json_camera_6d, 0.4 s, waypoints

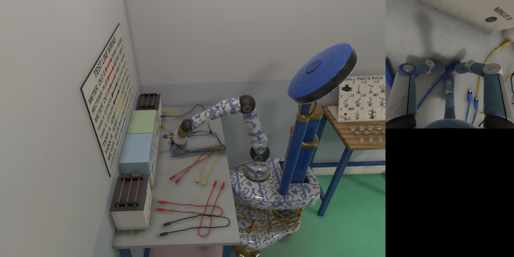R -111 97 1678, -33 44 83, 33 -77 54, 23, tips 0 -19 133, 17 10 133, -17 10 132. Base. Camera 1134, -3 -78 -63
{"arm": {"position": [-0.111, 0.097, 1.678], "rotation": [-0.882, -0.458, -0.110, 0.332, -0.772, 0.542], "gripper": 0.023, "thumb": [0.000, -0.019, 0.133], "index": [0.017, 0.010, 0.133], "middle": [-0.017, 0.010, 0.132]}, "base": [0.000, 0.000, 0.000]}

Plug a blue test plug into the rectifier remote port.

{"arm": {"position": [-0.109, 0.101, 1.685], "rotation": [-0.882, -0.458, -0.111, 0.332, -0.771, 0.543], "gripper": 0.023, "thumb": [0.000, -0.019, 0.133], "index": [0.017, 0.010, 0.133], "middle": [-0.017, 0.010, 0.132]}, "base": [0.000, 0.000, 0.000]}
